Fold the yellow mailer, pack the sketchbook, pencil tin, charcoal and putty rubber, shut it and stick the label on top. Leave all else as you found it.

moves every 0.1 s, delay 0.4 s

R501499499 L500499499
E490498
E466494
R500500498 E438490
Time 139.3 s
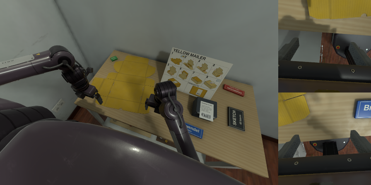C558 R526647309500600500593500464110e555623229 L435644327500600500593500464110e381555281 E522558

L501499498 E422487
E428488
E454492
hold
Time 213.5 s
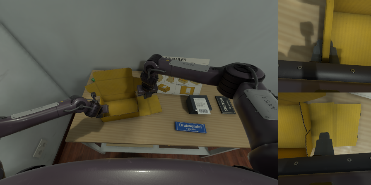C554 R512654351495599511597503523000e577566308 L440677337493591541598500519009e386582268 E500554

R538522507e513507495
R528530505
R517535503
R507530501
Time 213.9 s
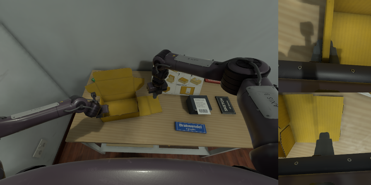C554 R529658353497600495597504526000e578561308 L440677337493591541598499519009e386581268 E500554

R501522500
R500511500
hold
R499500500
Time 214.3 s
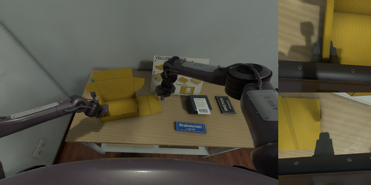C554 R541671356497600494597505526000e580566306 L439677337493591541598500519009e386581268 E500554

hold
R499501499
R497505500
R495508501500501500500
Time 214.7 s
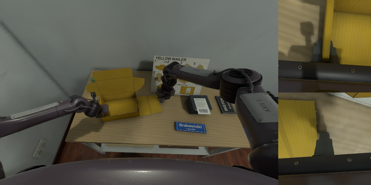C554 R542676356497600494597504526000e579570306 L439677337493591541598500519009e386581268 E500554

R495508501
R497506500
R495505500
R493505499
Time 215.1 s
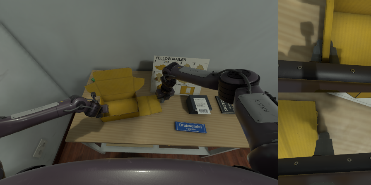C554 R541678356497600494597504525000e578570306 L439677337493591541598500519009e386581268 E500554

R490504498
R488504498
R488502498505500503500
R490500498512501505500
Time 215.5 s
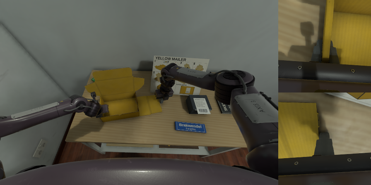C554 R541679357498600495597504524000e575572307 L439677338493591541598500519009e386582269 E500554

R491498497514505506500e535498488
R490497496514507507500e531499487
R489492496511507511500
R488487497507505515500
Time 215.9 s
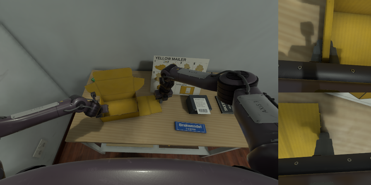C554 R539679356498600498597502524000e577572306 L439677337492591541598500519009e386581269 E500554

R486484498503502517500
R484484497499500518500
R481484496498498518500
R478485496498497518500
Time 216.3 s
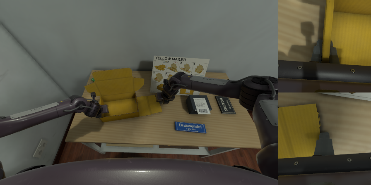C554 R539677356488597521599510514000e593571300 L439677337492591540598500518009e385581268 E500554

R477491497498496518500
R476499497499496517540
R482503498500499516540
R484501498501501515540
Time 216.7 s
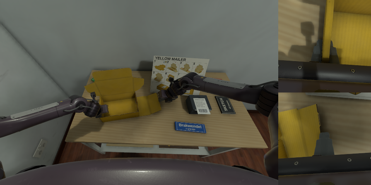C554 R536670356465591521594533513000e603570293 L438677337492591540598500519009e385581268 E500554

R486494497503502511540e505505493
R483485496503502507540
R480481496502502503532
R477481495502501501500
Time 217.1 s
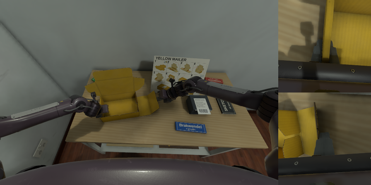C554 R529669354443580518582555515006e606574290 L439677337492591540598500519009e386581268 E500554

R474484495
R469487494500500500500
R463491493
R460496493e482505514
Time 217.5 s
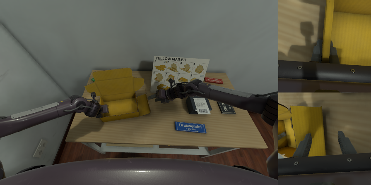C554 R523664353437574522577562514056e608575287 L439677337492591540598500519009e386582268 E500554

R461502493e480506514
R465506494500500498500e479507513
R474508495502500493500
R482506496504501487500
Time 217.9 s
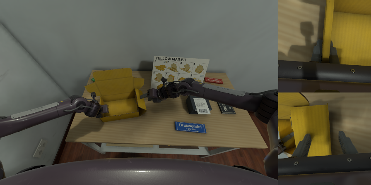C554 R508658351437574524577562514060e605576289 L439677337493591540598500518009e386582268 E500554

R489506498505501484500
R494507499505501483500
R497509500505501482500
R498510500505501482494e469495515
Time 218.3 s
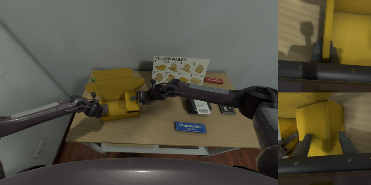C554 R495660348440576525580558515060e596578295 L439677337493591540598500518009e386581268 E500554

R499512500505501482500
R501514500505501482482
R504515501505500482500
R507516502505500482466
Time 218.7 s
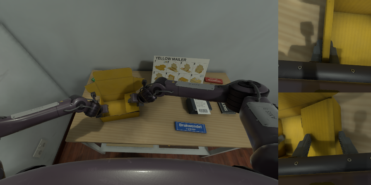C554 R492663348461586532592535517060e586577301 L439677337493591540598500518009e386581269 E500554

R512515502504501482500
R515513502503501483500e471503502
R510508502502500489500
R505502501
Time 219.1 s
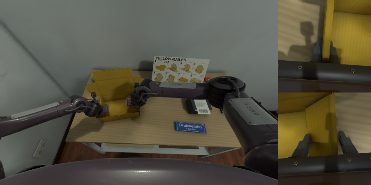C554 R493668348485590540598508518060e572577305 L439677337493591540598500518009e386582269 E500554

R505500501
R504502501500500499490
R503502501500501498490
R501501500500501497490
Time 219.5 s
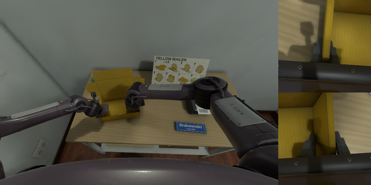C554 R497673348505589545597485518035e561579306 L440677337493591541598499518009e387582269 E500554

R500501500500500497490
hold
hold
hold
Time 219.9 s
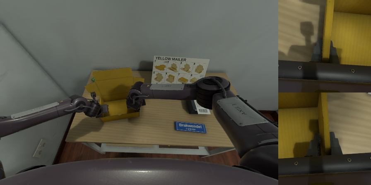C554 R498673349504589545597487518020e562578306 L439677337493591540598500518009e386581269 E500554

R498502500500501497490
R498502500500501499500
R499503500499501501495
R500503500499501503500
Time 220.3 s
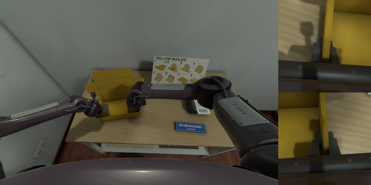C554 R498673349503589545597487519015e563578306 L439677337493591540598500518009e386582269 E500554

R501503500499501504500
R502505500499501502500
R501509500
R501513500500500500500
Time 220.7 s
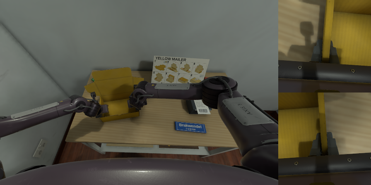C554 R497673349495590543598496519009e567578306 L439677337493591540598500518009e386581269 E500554

R501516500
R502518500
R502517500
R502517500
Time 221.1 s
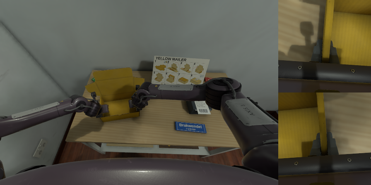C554 R498674349492590543598500518010e570578306 L439677338493591540598500519009e386582269 E500554

hold
hold
R499505500500500500515e497499501 L502502500502500501516
R496495499e498495503 L503493502502501501500
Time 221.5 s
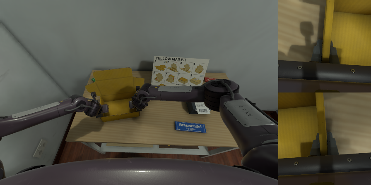C554 R498677350492590542598500518010e570580306 L439677338493591540598500519009e386582270 E500554

R497484500 L502482502
R499474499502500501529 L501472500503500499531
R505466498 L497466496501500500500
R508461499500500500500e511483503 L495461496
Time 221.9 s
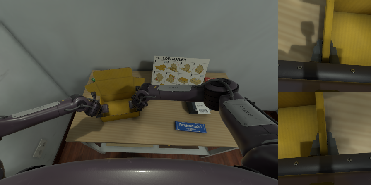C554 R498676348493591541598499518010e570579305 L440677337492591540598501518009e387582269 E500554

R512461501497500500500e511481503 L490461498498500500500
R514465502495500500500e511480503 L486466498495500499500
R510480501e505487502 L490480498
R504494500e500498500 L497493499
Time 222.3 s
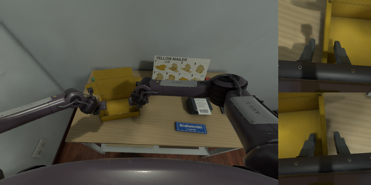C554 R498666348493590542598500518040e573575305 L440666336493591541598500518040e384578266 E500554

R501499499
R501499499500500500500
hold
hold
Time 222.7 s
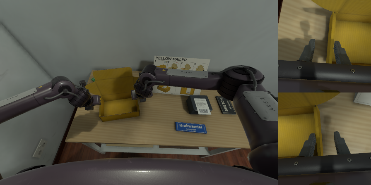C554 R503652348493592538598500518040e578567306 L435652336494592538598499518040e381571264 E500554

hold
L501500498
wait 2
L501499499
hold
R501500499 B499499505
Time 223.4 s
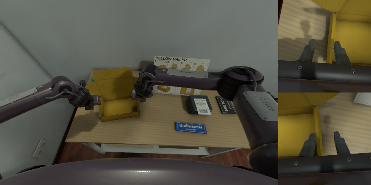C554 R503652349493592538598500518040e578568306 L435653336494593537598500518040e381571265 E500554

B498495520
B497491537
R501499498500500500500 B497488547
B497488547
B497491538
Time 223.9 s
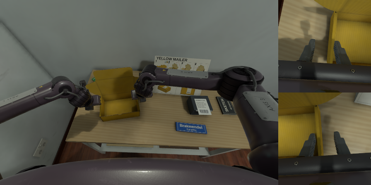C554 R503653348493592538598500518040e579568305 L435653335494593537598500518040e381571265 E500554

B498496520
hold
hold
hold
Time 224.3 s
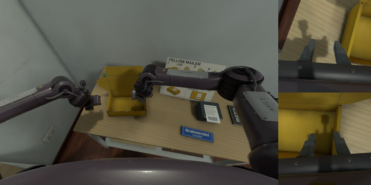C554 R503652349493592538598500518040e579568305 L435652336494592538598500518040e381571267 E500554

hold
hold
hold
hold
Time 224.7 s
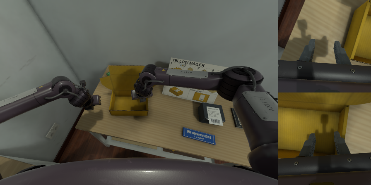C554 R503653349493592537598500518040e578568306 L435653336494593537598500518040e381572265 E500554

hold
R522498496499501502540 L498499500499507500523
R543497492498502503540 L496498501497515500500
R551498490497502504540 L495497502496518499500
R550498490497502504540e544494477 L493498503496517499500
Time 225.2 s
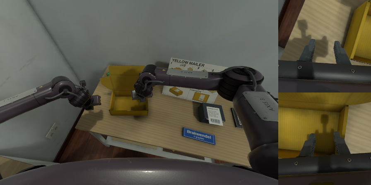C554 R503653349493592538598500518040e578568306 L435653336494592537598500518040e381571265 E500554

R548498491497503503540e541491476 L487497507497517499500
R547498492497502503540e538492473 L483496510498517499500
R548498492497502503538e536492470 L482495511499517499500
R548497491497503504500 L485494510501517498500
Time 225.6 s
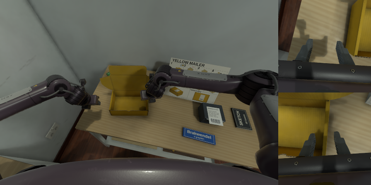C554 R518652346490593535599504516044e594567300 L433652336501594534600499499058e380569262 E500554

R549497491497502504500 L491494507503517497500
R549498491497502503500 L496495504503517497500
R548498491497502503500 L497496503503517497500
R548498492497502504500 L497496504503517497500
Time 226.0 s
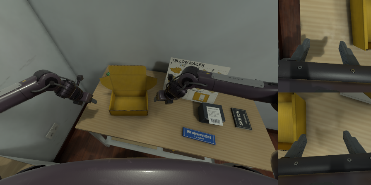C554 R539651343487594531599510512080e612563288 L426651341511595529596497473063e378566260 E500554

R549498492497503504500 L497496503503517497500
R548498491497503503500 L498496503503517497500
R548497491497502503500 L497496502503516497500
R548497491497502503500 L497496502503516497500
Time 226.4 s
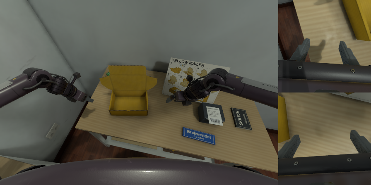C554 R558650340483595528599515508110e624560272 L423649343521593528587495451063e376565259 E500554

R548498491497502503500 L497496502503517496500
R548498492497502503500 L497496502503517496500
R547498492497503503500 L497496502503517497500
R547499493497503503500 L496496502503517497500
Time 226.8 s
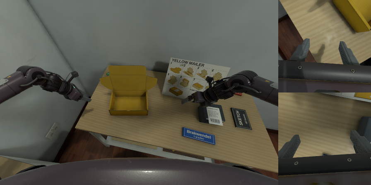C554 R582649336478595523598521504110e630557258 L421648345534591525569494428063e376564259 E500554

R548504494498502500500 L497496502503517497500
R548508496499500497500 L496496501503517497500
R548512498500500495500e499500509 L496496502503517497500
R547514500500500494500 L496496502503517497500
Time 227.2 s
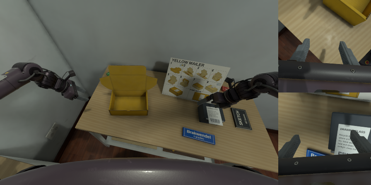C554 R604648333474595520596526499110e632555251 L420646347545587518547494412063e378565262 E500554

R547514501500500493500 L496496501503517497500e514495524
R547516499500499492500 L496497501503515497500e514492524
R547515498501499493500 L498497500502509499500
R545515496501501493500
